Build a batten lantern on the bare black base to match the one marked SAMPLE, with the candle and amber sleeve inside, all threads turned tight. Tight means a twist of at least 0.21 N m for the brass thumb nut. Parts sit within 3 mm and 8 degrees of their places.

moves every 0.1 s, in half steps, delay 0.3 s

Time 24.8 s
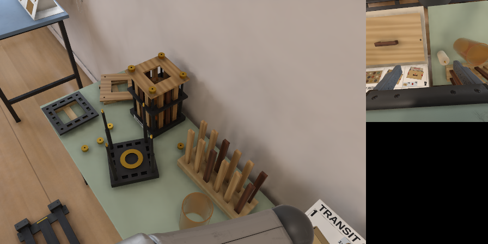C551 R548662285500600500438500578110e468574254

hold
B500503500
B500511500
B500523500
B500534500
B500543499
B500551499
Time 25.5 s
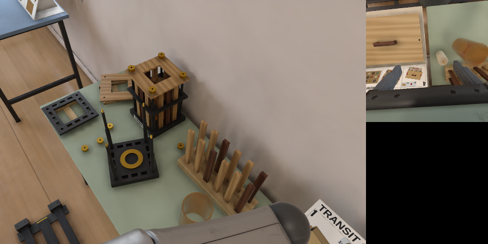C551 R545662289500600500438500578110e465574258

B500557499
B501562499
B501564500
B499564500
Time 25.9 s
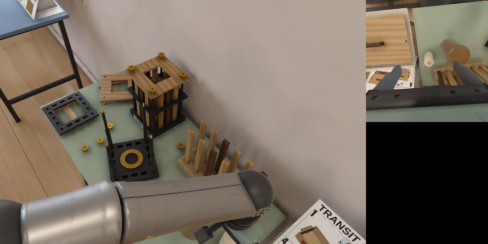C551 R531662306500600500438500578110e451574275

B499563499
B501560499
B501554499
B500547500
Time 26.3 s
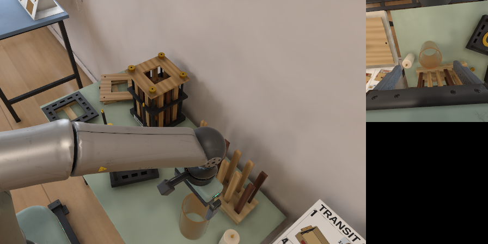C551 R513662328500600500438500578110e434574297

B499539500
B499530500
B501519499
hold
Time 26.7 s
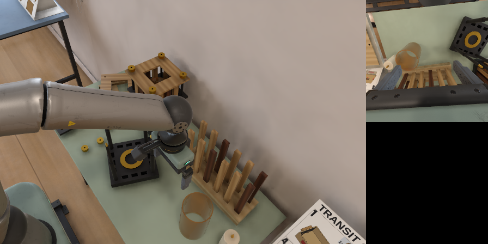C551 R500662346500600500438500578110e420574314

hold
hold
hold
hold
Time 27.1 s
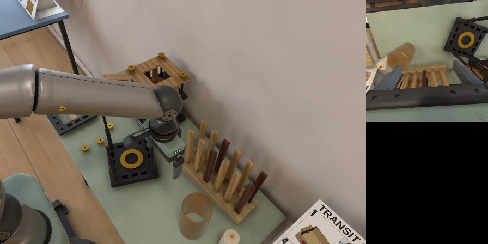C551 R497662349500600500438500579110e417574318

hold
R515508490500502500462
R533516479500504500500
R554526468500506500500
R567532460500506500500
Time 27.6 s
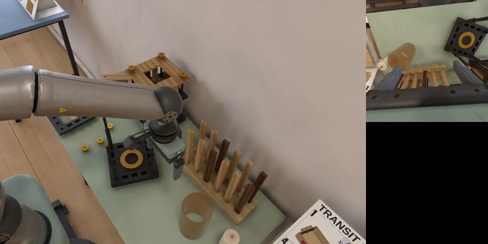C551 R498662349500600500438500579110e419574319

R574534453500508500500
R576536450500508500500
R576536452500508500500
R576536452500508498500
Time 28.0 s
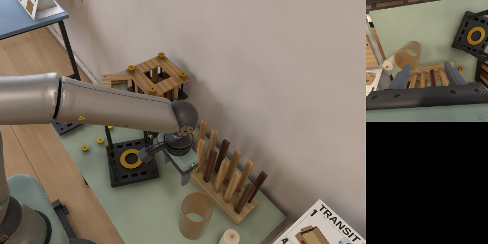C551 R510668341500600500442500581072e430578321

R576536452500508498500
R576536452500508498500
R576538452500508500500
R574538453500508500500
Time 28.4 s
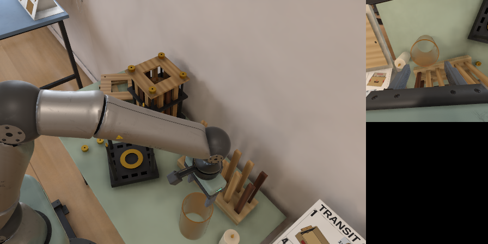C551 R527676330500600500447500585072e446585322

R570546455500508498500
R563554460500508498500
R541562476
R519566489
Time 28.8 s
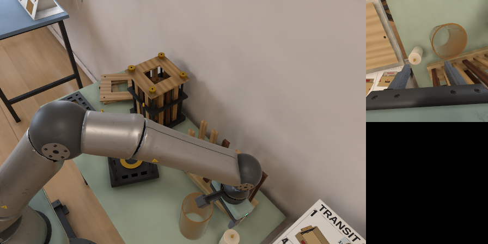C551 R546687318499600500453500588072e461596320

R504556497
R500542500
R500522502
hold
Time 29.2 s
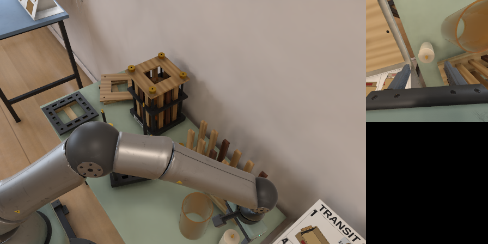C551 R551699315499600500455500589072e469604319

hold
R500520500
R500544500
R500560500
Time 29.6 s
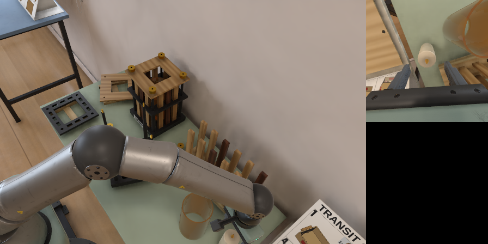C551 R551703315500600500455500589072e470605319

R500564500
R500554500
R500538500
R500520498
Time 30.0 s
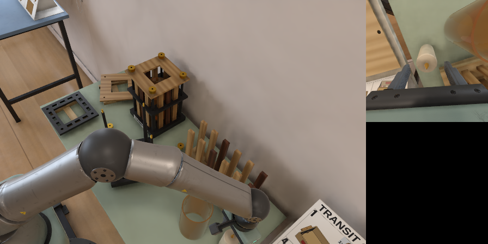C551 R551713315500600500455500589072e474610319

hold
R500500500
R500500502500500500473
hold
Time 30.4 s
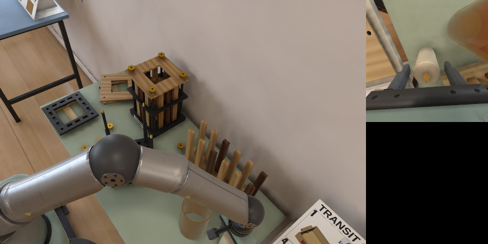C551 R551720315500600500455500589072e476612319

R500500500
hold
hold
R500500500500500500495
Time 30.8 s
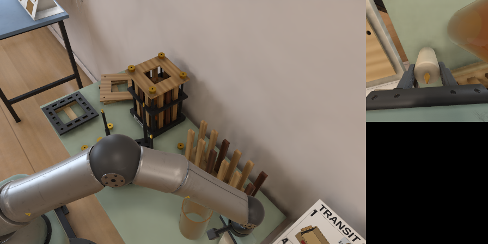C551 R551720315500600500455500589049e476612319

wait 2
R500496500
R500482500
R500460500
R498436500
R496416503
R493404507
R489398510
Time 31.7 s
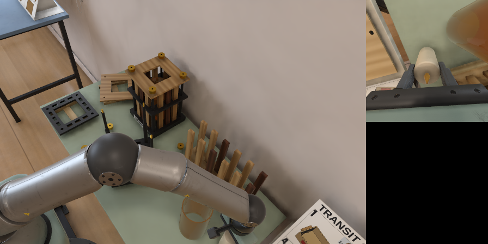C551 R551714315500600500455500589049e473608319

R487396510
R487396510
R482400515
R473406522
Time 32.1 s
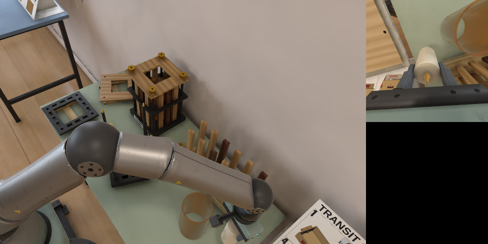C551 R550693316500600500455500589049e465599319

R453424535
R434446546
R421474552500500500500
R415496553
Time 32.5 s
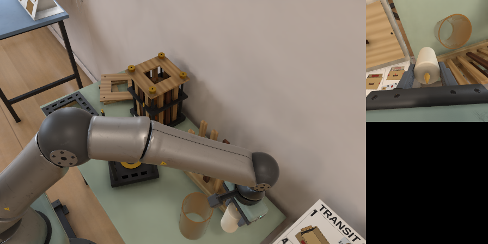C551 R544671321500600500455500589049e454590320

R411508554
R411510552
R410514550
R413518551
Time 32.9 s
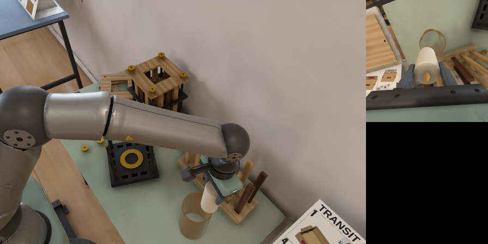C551 R526667332500600500455500589049e438581322

R415522553
R415526555
R417532555
R421538556
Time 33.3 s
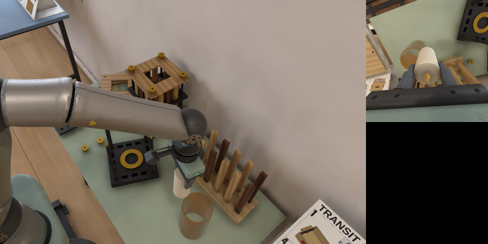C551 R507671344500600500455500589049e425576321

R428540559
R431540565500498500500
R435542568
R440544572
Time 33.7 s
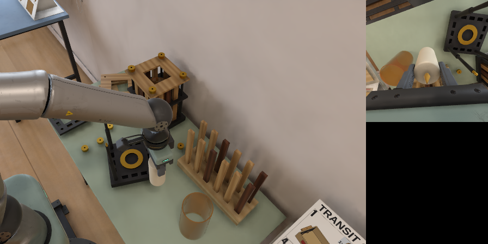C551 R489679356500600500455500589049e418574322

R444546575
R451548576
R459550577
R466548574
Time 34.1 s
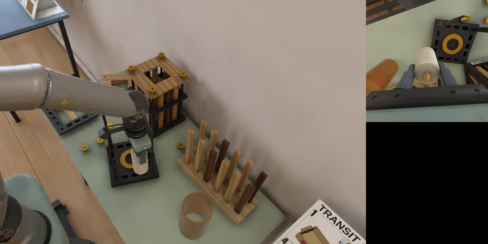C551 R475688372501600499454501589049e419576327

R476540560
R488528540
R495514519
hold
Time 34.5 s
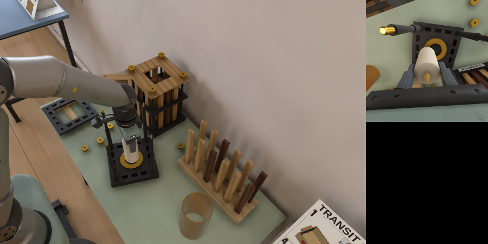C551 R466699389500600499454501589049e424580339

R500498500
R500498500
hold
hold
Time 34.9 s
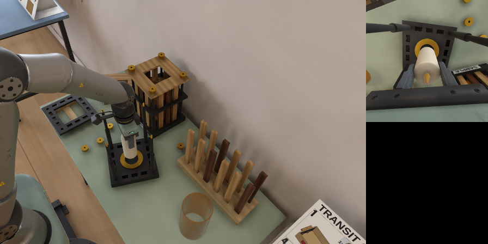C551 R465702392500600500454500589049e425581341

hold
R502498500
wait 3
R500512500
R502528500
R502536500
R500538500
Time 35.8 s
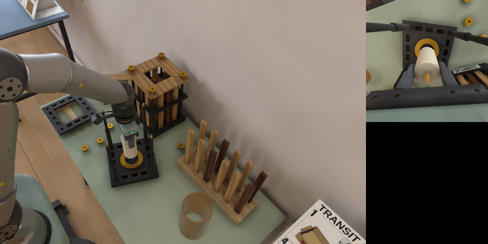C551 R465702392500600500454500589049e425581341

R500530500
R500522500
R500516498
R500514498
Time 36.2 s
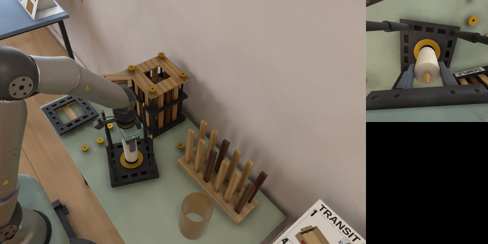C551 R465710393500600500454500589049e429584345

R500508500
hold
hold
R500494500
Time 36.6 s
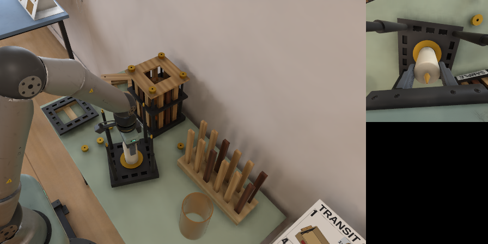C551 R465713392500600500454500589049e430585347

R500486500
R500478500
R500478500
hold
